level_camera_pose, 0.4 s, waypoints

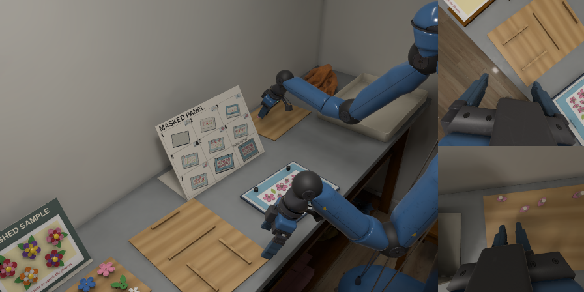R 156 1046 1683, -36 89 26, 60 1 80, 22. L 93 925 826, -42 91 4, 8 0 100, 94. Base. Camera 1107, -3 59 81, 100 4 0
R539761671464589526560501580022 L523731456458591504508500600094 B500500500

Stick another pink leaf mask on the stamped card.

R536763686463589528560500580022
